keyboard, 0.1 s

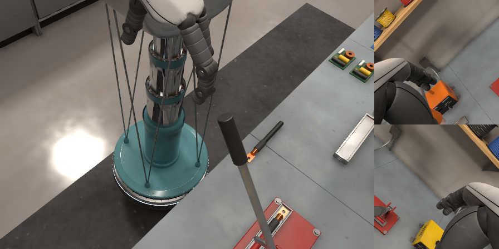R 0 277 288, 1 100 0, 76 -1 -65, 96, tips 15 -12 123, 21 106 124, 4 106 125. L 253 253 526, 0 100 0, -74 0 68, 96, tips 15 12 123, 21 -106 124, 4 -106 125. Camera 794, 7 81 58, 100 -9 0

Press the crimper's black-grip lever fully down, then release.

R> d7 f12 w1 k1 q3 l1
